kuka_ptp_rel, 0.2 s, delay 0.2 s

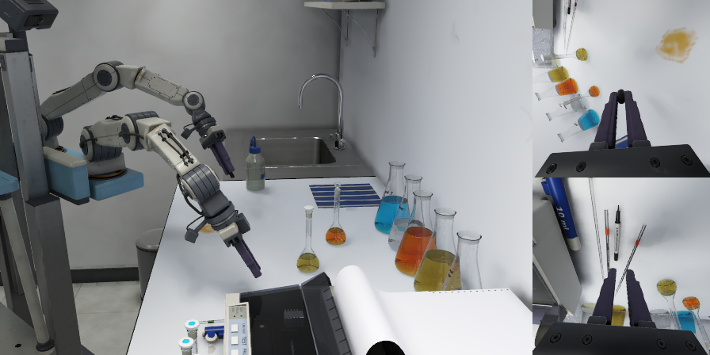R joints 102 67 42 28 59 -71, 241 -852 98, 35 -31 -88, 67 74 0, 16. L joints -62 52 61 34 36 38, 541 -465 184, -3 -64 -77, 1 77 -64, 11. Torso joints 779. Camera -546 -1589 684, 71 63 -32, 66 -75 -1

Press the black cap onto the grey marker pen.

R: PTP_REL {A1 0.03, A2 0.19, A3 -0.30, A4 0.08, A5 0.13, A6 -0.22}
L: PTP_REL {A1 0.02, A2 0.22, A3 -0.46, A4 -0.19, A5 0.21, A6 0.24}
L: GRIP(0.0)
